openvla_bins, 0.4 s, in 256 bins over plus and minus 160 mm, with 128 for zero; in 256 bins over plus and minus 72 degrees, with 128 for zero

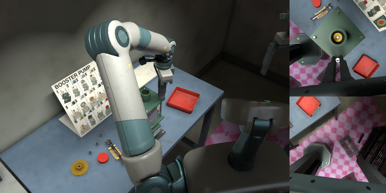R 549 -108 1080, 0 72 70, 99 -10 10, 128. L 75 -5 1187, 0 72 69, -22 -68 70, 12. Base. Camera 1088, 0 -72 -69

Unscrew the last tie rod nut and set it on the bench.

128 128 128 128 128 128 255 128 128 128 128 128 128 47 128 128 128
